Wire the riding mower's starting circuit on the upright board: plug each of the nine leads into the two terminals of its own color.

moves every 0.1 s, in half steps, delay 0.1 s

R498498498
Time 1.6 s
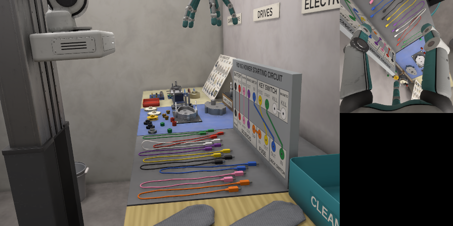C515 R535490517500600500494500600158t500410647i585472647m553573647r447573647l415472647e447380498

B496497500
B486489500
B475480500
R489494489 B468474500
B467474500
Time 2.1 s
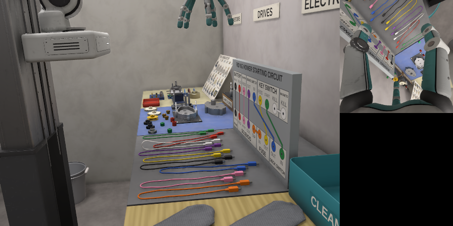C515 R526490509500600500494500600158t500410647i585472647m553573647r447573647l415472647e437380489

B473479500
B486489500
hold
hold
hold
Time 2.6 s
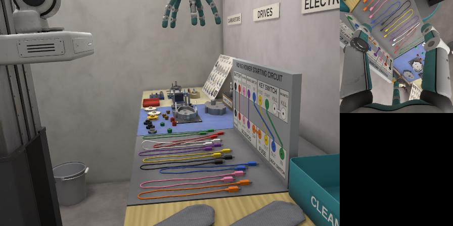C515 R519490503500600500494500600158t500410647i585472647m553573647r447573647l415472647e431380484

hold
hold
hold
hold
hold
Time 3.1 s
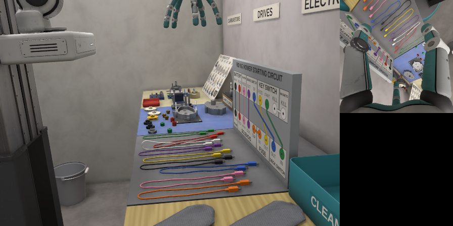C515 R519490503500600500494500600158t500410647i585472647m553573647r447573647l415472647e431380484

R498496498
R498486498e500488500
R496470496e500472500
R496456496e498460500
R496450496e498458500
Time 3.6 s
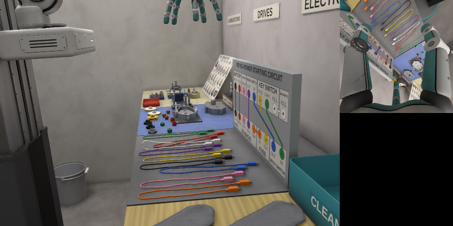C515 R519484503500600500494500600158t500410647i585472647m553573647r447573647l415472647e430375483

R498450498e498458500
R498456498e500460500
R498468498e504462500
R498484498e506476500
hold
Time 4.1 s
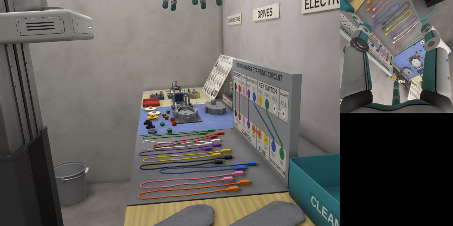C515 R519474503500600500494500600158t500410647i585472647m553573647r447573647l415472647e431365484

hold
hold
hold
R496518494500514500500t500502500i498501500m499499500r501499500l502501500
R496542492500528500500t500505500i495502500m497496500r503496500l505502500
R499566488500544500500t500508500i492503500m495493500r505493500l508503500
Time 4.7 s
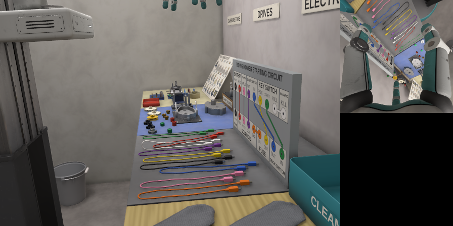C515 R519477503500600500502500600158t500411647i584473647m552572647r448572647l416473647e433366484

R499582486500556498500t500510500i491503500m494492500r506492500l509503500
R499590486500560498500t500510500i490503500m494492500r506492500l510503500
R499592486500560500500t500508500i491503500m494492500r506492500l509503500
R499592486502562500500t500506500i496501500m498497500r502497500l504501500
R497590486502562498500t500504500i496501500m498497500r502497500l504501500
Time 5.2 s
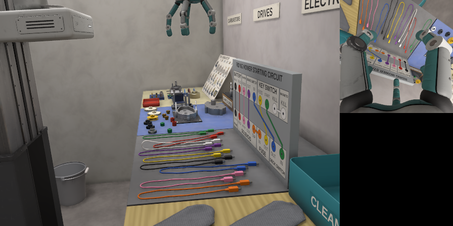C515 R520501500499600500552501585132t500426647i570477647m543560647r457560647l430477647e447371486

R497590486500560498500t500498501i494502501m496495501r504495501l506502501
R499590486500560500500t500511502i475508500m485479500r515479500l525508500
R499590488500562500500t500499499i500500499m500500499r500500499l500500499
R499586488500560498500t500501499i501500499m501501499r499501499l499500499
R499566490500546498500t500496498i512496499m507510499r493510499l488496499
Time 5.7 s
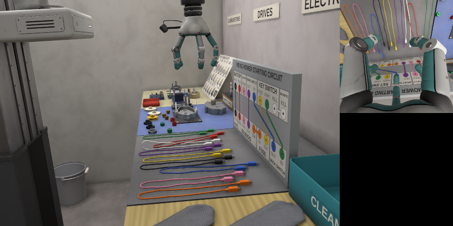C515 R520525497499600500588501547108t500433648i555482648m535548648r465548648l444482648e460380487

R498542492500528498500
R496518494500514498500
hold
R498498498500500500500
hold
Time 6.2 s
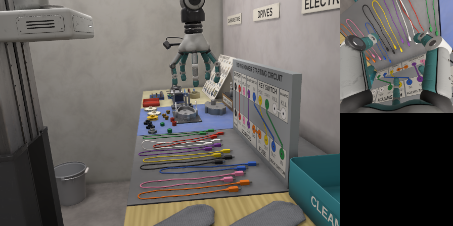C515 R520535495501600500597499523126t500429646i567478647m541557647r459557647l433478647e467386487

hold
hold
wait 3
R496498498
R496496496
hold
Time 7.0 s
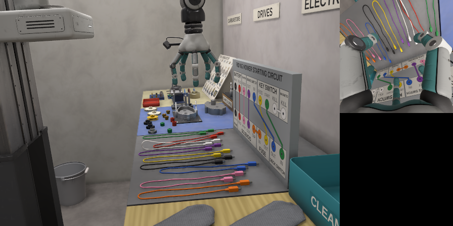C515 R520535495500600500597500523126t500429646i567478647m541557647r459557647l433478647e467385487

hold
hold
R500506506500510496500t500508500i497501500m498497500r502497500l503501500
R501514516502520492500t500511500i494502500m496494500r504494500l506502500
R503524524505532488500t500513500i491503500m494492500r506492500l509503500
R506530530507542486500i489503500m494491500r506491500l511503500
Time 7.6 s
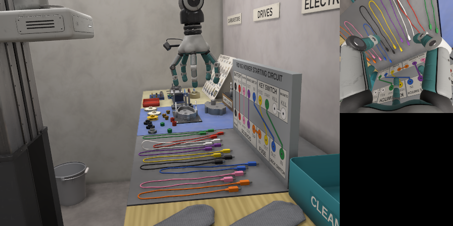C515 R520538498504600501599496513115t500437646i564479647m539554647r461554647l436479647e468387489

R506532534509544484500i489504500m493491500r507491500l511504500
R506532534511544485500t500502500i489504500m493490500r507490500l511504500
R506530532513546485500t500503500i489504500m493490500r507490500l511504500
R506532532513546485500t500506500i489504500m493490500r507490500l511504500
R506532532515544485500t500509500i488504500m493490500r507490500l512503500
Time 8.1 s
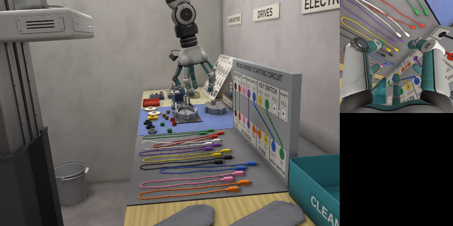C515 R523547508519598505594483469087t500445646i548485647m529540647r471540647l452485647e472393495

R506532534519544485500t500510500i488504500m493490500r507490500l512504500
R506532534521544487500t500511500i488503500m493490500r507490500l512504500
R506532536523542489500t500511500i489503500m493490500r507490500l511504500
R506532536525542489500t500511500i493502500m496494500r504494500l510503500
R506532534525542489500t500511500i495502500m497495500r503496500l505502500
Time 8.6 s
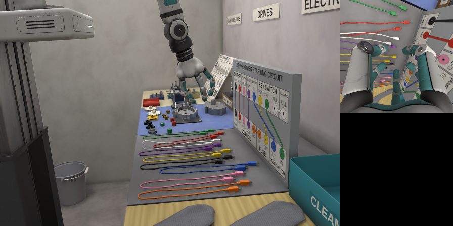C515 R526556518534593511570483431053t500461647i531490647m519526647r481526647l469490647e477401502

R506534532527542489500t500509500m499499499l502500499
R506534532529542492500t500508497i486505494m491488494r509488494l513504494
R506532532530542492500t500501500i498501500m499499500r501499500l502500500
R506532534532540494500t500502500m500500501r500500501
R506534534534538494500t500507498i493502497m496495497r505494497l506502497
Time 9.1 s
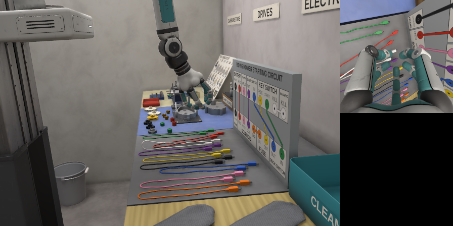C515 R528566528547586519536501407035t500471645i522493645m514519645r486519645l478493645e481413509

R508534530532536496500t500519491i476508486m485480486r515479486l523508486
R517538517520522499500t500500501i502499501m501502501r498502501l497499501
R530544506506508500500l490497505
R536554500500504500500m509512507r491513507
R538562498
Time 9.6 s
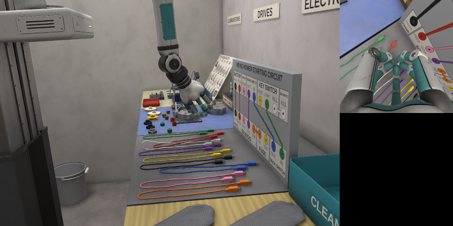C515 R534578534553582523515518403030t500475646i521493645m513518645r487518645l478493645e486428513

R528560498
R514554499500500502500
R504536500
R498520498
R496508498
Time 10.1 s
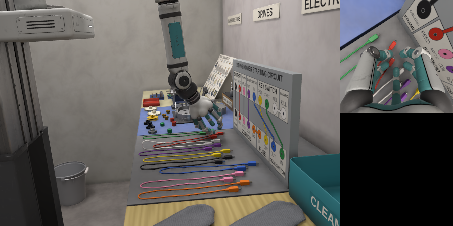C515 R540592535553582523514518403037t500473647i525492647m516521646r484522647l475492646e488441512

hold
hold
hold
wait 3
R500508498
R500516500
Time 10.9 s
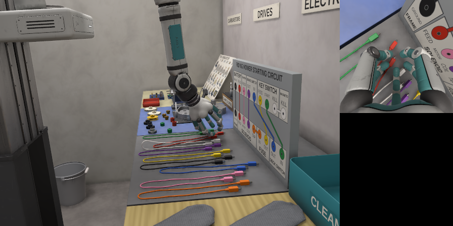C515 R540593535553582523514518403037t500473647i525492647m516521646r484522647l475492646e488441512

R498518500
R498516500500498498500
R498510498
R498504496500500500500
hold
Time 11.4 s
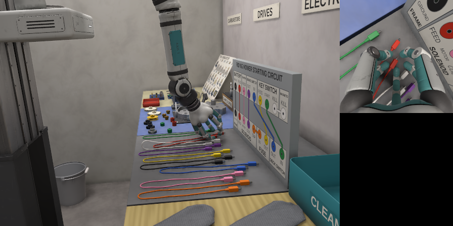C515 R540597535553582523515518403037t500473647i525492647m516521646r485521646l475492646e489446513

hold
R498500500t500502500i499501500m499499500r500499500l501501500
R498502500t500505500i495502500m497497500r503496500l504502500
R498504498t500508500i492503500m495494500r504493500l507503500
R498504498t500505500i495501500m494492500r505492500l509503500
R498504498t500505500i495502500m498496500r500499501l501501501
Rt500504500i495501500m497496500r497502500l497500500
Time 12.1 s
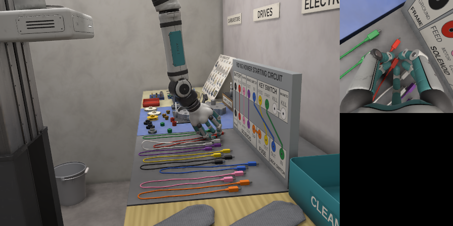C515 R540598535553582523515518403023t500480647i519494647m511516647r490516647l482493647e489447513

Rt500505497i492503496m496494496r503493496l506504496
R498498498t500512493i482506488m489485489r510483489l518508489
R498482498t500518487i474509479m484478480r516474480l528511480
R500462500t500517488i476508481m486480481r515474479l527513479
R498442500i479507483
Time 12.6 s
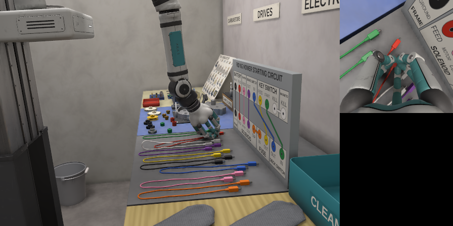C515 R540596535553582523515518403006t500490642i508497641m505507641r495513643l489491643e489443512

R498436498t500512492i483506487m489484486r511479483l521514483
R498458498t500507496i489504492m492489491r507483489l516512489
R498486498
hold
Rt500508495l516512488
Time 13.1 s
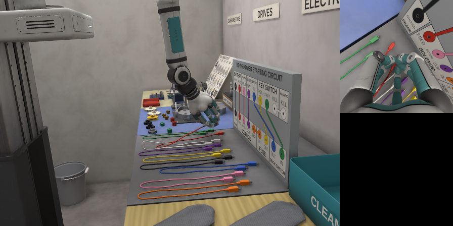C515 R540586535553582523515518403006t500489642i508497641m505507641r496513644l488491644e488435512

R496494496r507482488
R485476481500504498500
R470456464500508496500l516512487
R459442450502512496500
R457434440502512496500t500509494i486505490m491488489r507481486l518512486
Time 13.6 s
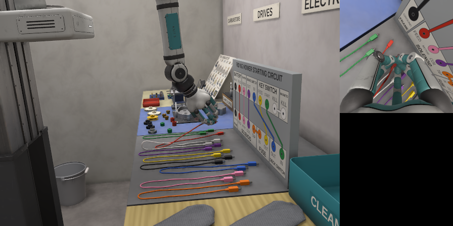C515 R536580530555581521511518402006t500489642i508497641m505507641r496513644l488492644e486426510

R466430432500514496500t500511493i484506488m489485487r509478484l520513484
R476432429500514496500t500513491i481507485m488483484r511476481l523514481
R488436429500514494500t500514490i480507484m487482483r512475480l524515479
R499442436500514494500
R518464469500514496500r511475480
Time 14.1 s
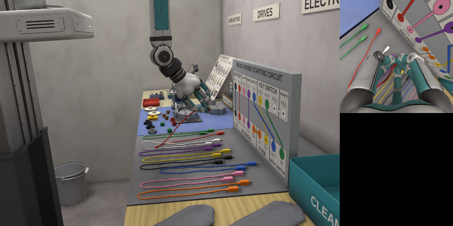C515 R530562511561578514499519402005t500490642i507497641m505507641r496512643l489492644e483410499

R534488508500514496500
R550510545500514494500
R558526567500514494500
R554540573500512496500
R546550569502512496500
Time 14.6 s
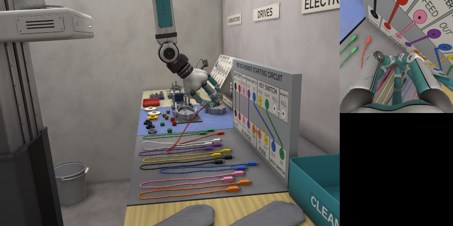C515 R542563519565575506487519403005t500490642i507497641m505507641r496512643l489492643e483417510

R539560560502514494500l524516479
R537562554500512494500r510475480
R538550542500508496500
R539530526500506498500
R532512510
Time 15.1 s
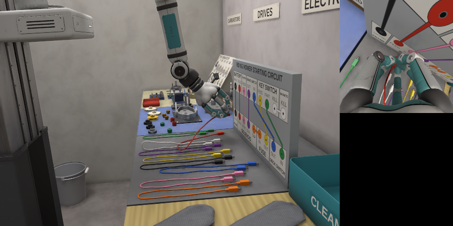C515 R554578534568573500478521405005t500490642i507497641m505507641r496512643l489492643e484436520

R520500501
R508498498
hold
hold
hold
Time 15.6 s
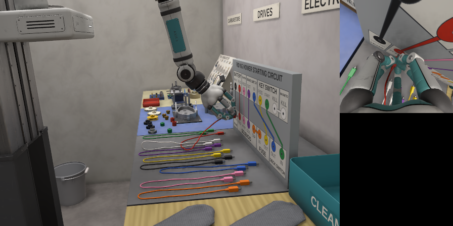C515 R558579535569573499477521405005t500490642i507497641m505507641r496512643l489492643e484437520

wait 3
R502498498502498500500
R506498498
R506498496500498502500r509475480
R506498496
R508498498
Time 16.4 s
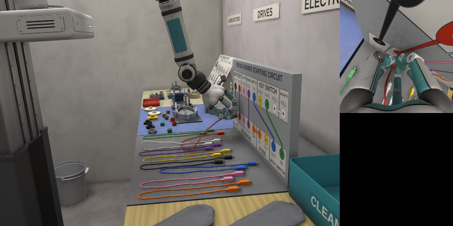C515 R559579535568573501478521405005t500490642i507497641m505507641r496512643l489492643e485438518

R508498498r509474480
hold
Rl524517479
hold
hold
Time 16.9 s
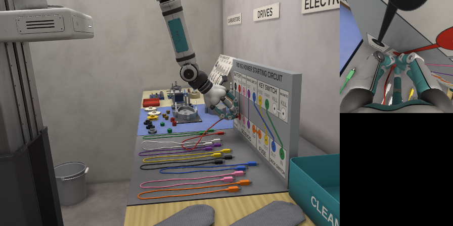C515 R560580535568574501478521405005t500490642i507497641m505507641r496512644l489492644e485438518

R504496498t500519485i474509476m483477475r514469471l530519470
R506496498502500496500t500520484i473509474m482475473r515468469l531520468
R508498498502500494500t500520484i472509473m482475472r515467468l532520467
R510498499500500494500r518469468l532517468
R512498499500500494500
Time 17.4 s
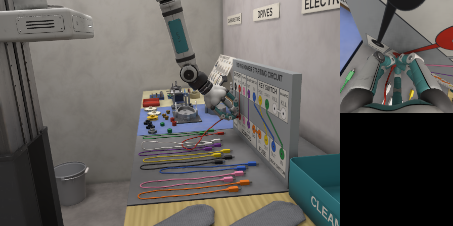C515 R561580535569572501479522405004t500491641i506498640m505507641r496512643l489491643e485439518

R512498499500500494500
R512496499
hold
hold
hold
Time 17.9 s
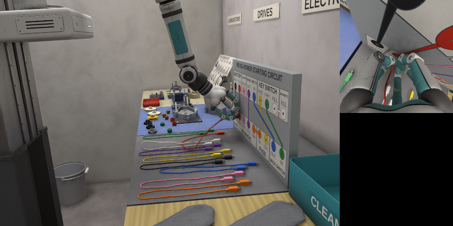C515 R561580535570571501480522405004t500491641i506498640m505507641r496512643l489491643e485440518

R514496499500502496500
R518498499
R520496499500500496500
R518496499
R520496499i474508474
R522496499502500496500
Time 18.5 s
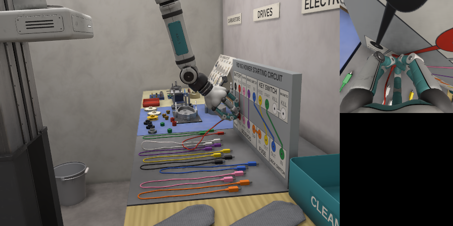C515 R562580535571570501480522405004t500491641i506499640m504507641r496512643l489491643e486441518

R518496499501502486500
R512494499501502476500
R508494498501500482500
R508494498
R508494498
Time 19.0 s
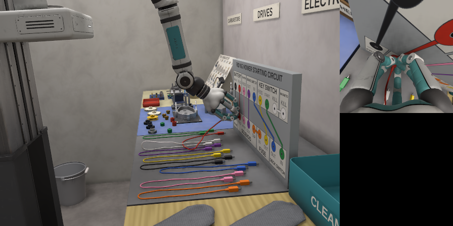C515 R562580535578562501482524405004t500491641i506498640m504507641r496512643l489491643e485444520

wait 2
R504494498t500516487i477507478m485478476r516472472l529515472
R500492498t500504496i492503493m494491491r507485488l514509488
Rt500488504i512496504m507508503r494503501l494501501
R500492498t500482506i519494507m511515506r489510504l486499504
R498492498i519494507r488511504l485499504
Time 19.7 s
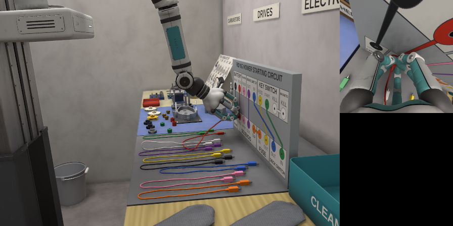C515 R562579535579562501482525405012t500486642i509497640m507510641r494514644l486490644e485443520

R498492498i520494507m507509504r488510503l485500503
R500490500i519494506r495503501l494501501
R498486500i519494506r499500500l499502500
R490480499i519494506r502498500l502501500
R480474499i518494505
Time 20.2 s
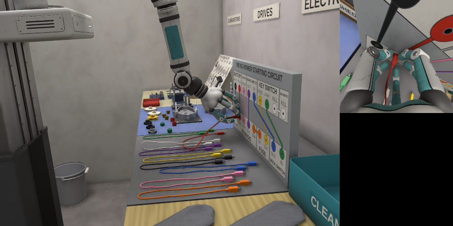C515 R560578535579561501482525405039t500473647i522493645m516521647r483523647l473491647e484441520

R464468496500494504500
R450466497499488510500
R442474505499484514500i495502499
R441490519497482514500i490503498
R454516540497480516500i489503498
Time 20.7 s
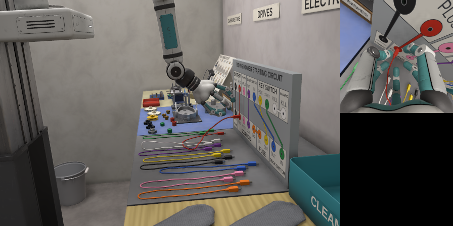C515 R548571536574567508490523403038t500473647i535489649m516521647r484522647l474491647e482429521

R471538555497480518500i493502498
R495540554497480516500
R514532541497480514500
R525530521499484512500
R526536505500490508500
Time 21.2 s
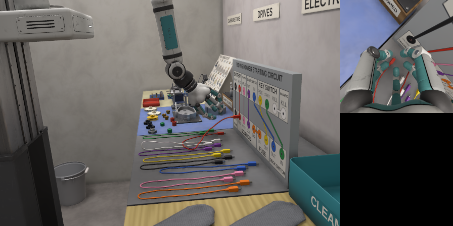C515 R545581550561577518505519402038t500473647i526491647m516521647r484522647l474491647e482435523

R514548497
R503554490
R499538478
R500518470
R497506474
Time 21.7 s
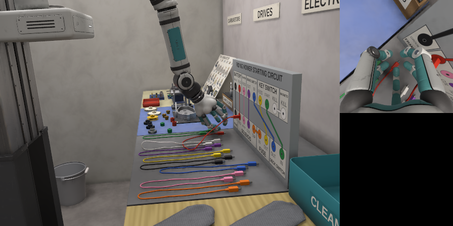C515 R548592547559579520507519402038t500473647i526491647m516521647r484522647l474491647e485446520

R497500482
R499498490m499502500
R500498494
hold
hold
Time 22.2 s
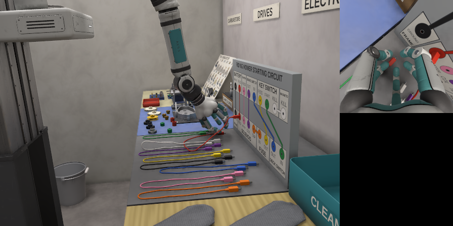C515 R548593544559579520508519402038t500473647i526491647m515521646r484522647l474491647e486446518

hold
hold
Rm501502501
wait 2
R498496500502506500500
R500496502502514500500
R500496502500520500500
R498496502500524500500
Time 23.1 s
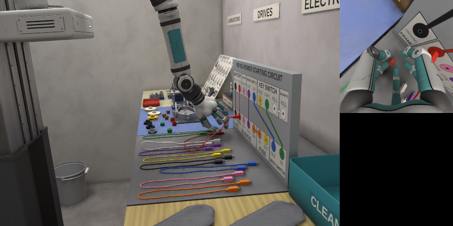C515 R549593544560579514498519402038t500473647i526491647m516522647r484522647l474491647e485446521

R500494502500522500500m500502500
R500494500500518500500
R500496500
hold
Rm501500500
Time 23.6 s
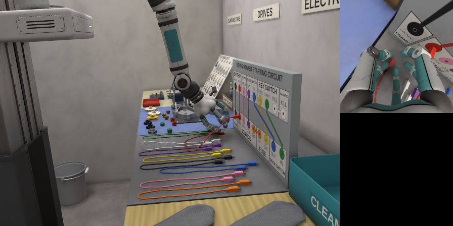C515 R549592545561579507486519403039t500473647i526491647m516523647r484522647l474491647e483446524

hold
Rm501499500
hold
Rm500499500
Rm500499499
Rm500498499
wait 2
R498506498
R498516498
R498518498
R498516498m500501501
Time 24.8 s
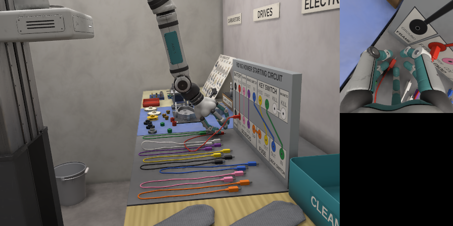C515 R549595545561579507486519403038t500473647i526491647m516521646r484522647l474491647e483449524

R498510498
R498504498
Rm499500500
Rm499500500
Rr499501500
hold
Rt500502500i498501500m498498500r501498500l502501500
R500500498t500506500i495502500m497495500r503495500l505502500
R500502498t500509500i492503500m495493500r505492500l508503500
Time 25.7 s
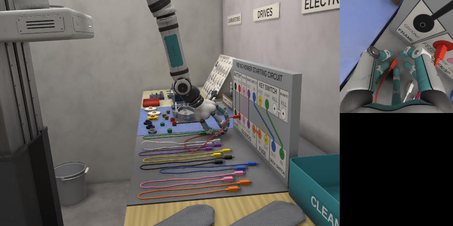C515 R549597545561579507486519403036t500474647i525492647m515521647r485521647l476492647e483451524

R498504498t500506500i493502500m497495500r503496500l505502500
R498502498t500506500i494502500m496495500r500499500l500501500
R498502498t500501499i498500499m499498499r500498499l501502499
R500502498t500507496i490503495m494491495r506490495l510505495
Rt500515491i480506487m487483487r512481488l521509488
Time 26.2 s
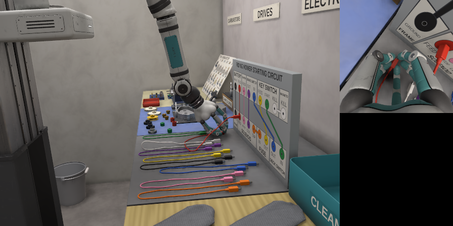C515 R549598545561579507486519403020t500482646i517494646m510514647r490516646l482492646e483452524

R500496498t500521487i472509479m482476479r517473479l529512479
R498478498t500518488i476508480m485479480r515473477l528514478
R498460500i479507483m486481482r513475479l525514479
R498444508t500512492i482506487m488484486r511478483l522513483
R497438516t500507496i489504493m492490492r506483489l515510489
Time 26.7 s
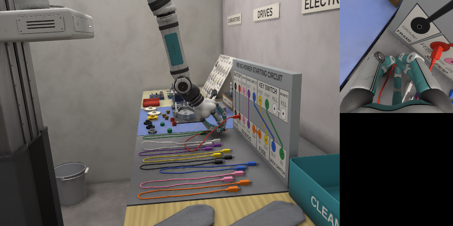C515 R549593545561579507486519403005t500491642i508497641m505507642r497512644l489492644e483445524

R497456512r506484490l515510490
Rt500507496i489504493
Rt500506496i490504493m493491492r506484490l514510490
Ri491503494m493492494r505485491l513509491
R496494498t500507496i489504493m492490492r507483489l515510489
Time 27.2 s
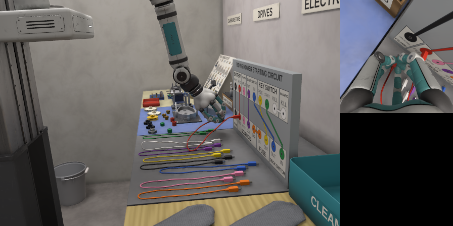C515 R549586547561579507486519403006t500490643i509497642m506507642r496513644l488492644e482440525

R484474499t500509494i486505490m491488490r508481487l518511487
R470452498500502498500t500510494m490487489r509481486
R460434492500504496500
R461422486500506494500t500511493i484506489m490486488r509479485l520512485
R471416476500506494500t500511492i483506487m489485486r510478483l521512483
